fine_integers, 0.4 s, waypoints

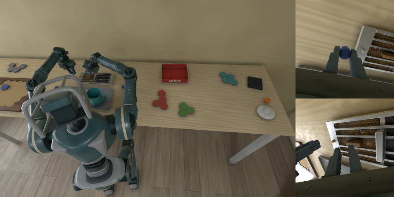R 599 65 71, 18 59 -79, -18 -77 -61, 16. L 632 186 68, 3 0 -100, -25 -97 0, 22. Base. Camera -363 -315 954, 58 -5 -81, -15 -99 -5
59852,6494,7054,-24682,3032,-1468,1642,63207,18602,6818,31154,-3966,451,2202,0,0,0

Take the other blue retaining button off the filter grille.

59074,4377,7510,-27412,3399,-1120,3400,63510,19803,2672,31163,-3967,445,0,0,2,0
